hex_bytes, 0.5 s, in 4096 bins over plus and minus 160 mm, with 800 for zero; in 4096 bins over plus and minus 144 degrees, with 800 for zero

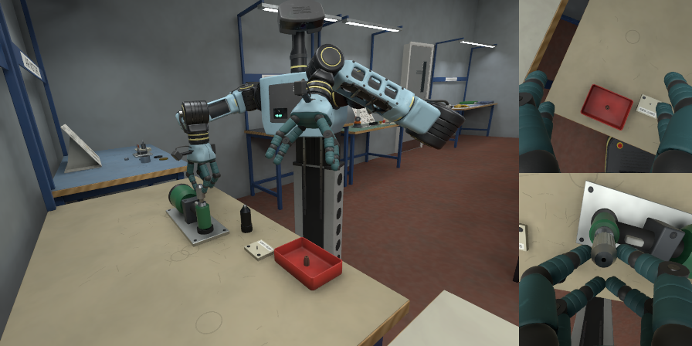R -184 242 740, 0 100 0, -76 0 65, 22, tips 18 -20 131, 19 18 131, -19 7 127, -19 -8 128. L 79 118 505, -32 83 -46, -82 0 57, 112, tips 19 66 131, 19 -66 131, -19 -66 131, -19 66 131. Base. Camera 399, -2 27 96, 100 6 0

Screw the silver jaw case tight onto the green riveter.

8528B77F87FF7FD567BBF8017EC80380082E80280089F82E80076182E7FE8037FB800800800000800800800800800800800800800800800800800800800
